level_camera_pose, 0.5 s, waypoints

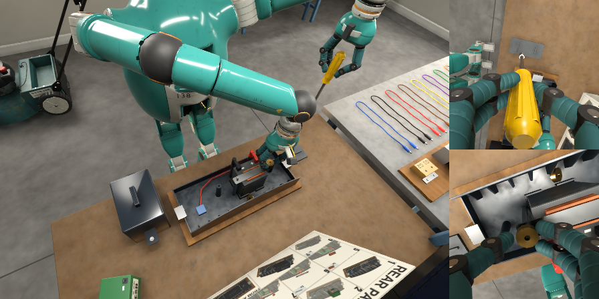R 181 585 352, -3 100 -1, -98 -3 -21, 22, tips 0 -19 145, 12 20 147, -12 20 147. L 327 378 532, 0 100 0, 61 0 -79, 13, tips 0 16 145, 12 -12 145, -12 -16 146. Base. Camera 742, 5 83 55, 100 -6 0
R545646338497600499402497479022t500500500i500500500m500500500 L582594383500600500561500421013t500500500i500500500m500500500 B500500500

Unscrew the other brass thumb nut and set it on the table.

R545647338497600499402497479034t500493500i500505500m500506500 L582594383500600500561500421000t500479490i500513494m500521491
